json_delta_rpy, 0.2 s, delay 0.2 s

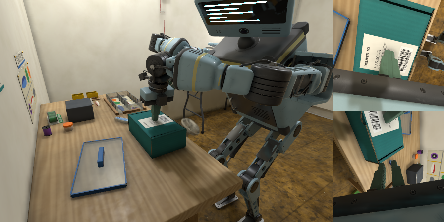R 514 -93 137, 74 1 -67, 67 1 74, 14. L 600 -3 89, 2 -21 -98, -100 -1 -1, 0. Base. Camera 883 580 390, -46 -80 -39, -87 50 -1

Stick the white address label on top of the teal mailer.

{"right": {"position": {"x": 0.0, "y": -0.6, "z": -0.3}}, "left": {"position": {"x": -10.5, "y": 0.4, "z": 14.3}}}
